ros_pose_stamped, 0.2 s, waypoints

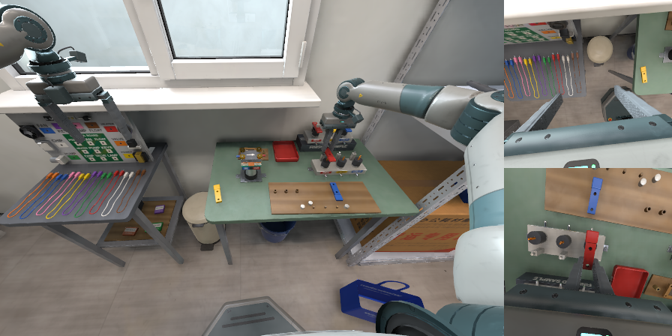R 698 -426 111, 0 0 -100, 8 100 0, 23. L 626 394 293, 0 0 -100, 0 -100 0, 128. Base. Camera 137 -10 592, 70 -9 -71, -12 -99 0
right_pose: {position: {x: 0.6978, y: -0.4258, z: 0.1109}, orientation: {x: 0.038, y: 0.999, z: 0.001, w: 0.000}}
right_gripper: {position: 0.0226}
left_pose: {position: {x: 0.6255, y: 0.3941, z: 0.2927}, orientation: {x: -1.000, y: 0.000, z: 0.001, w: 0.001}}
left_gripper: {position: 0.1280}
base: {forward: 0.0000, left: 0.0000, turn_left: 0.000}

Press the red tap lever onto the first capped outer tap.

right_pose: {position: {x: 0.6985, y: -0.4251, z: 0.1101}, orientation: {x: 0.037, y: 0.999, z: 0.001, w: 0.001}}
right_gripper: {position: 0.0000}
left_pose: {position: {x: 0.6256, y: 0.3942, z: 0.2926}, orientation: {x: -1.000, y: 0.000, z: 0.001, w: 0.000}}
base: {forward: -0.0001, left: 0.0001, turn_left: 0.000}
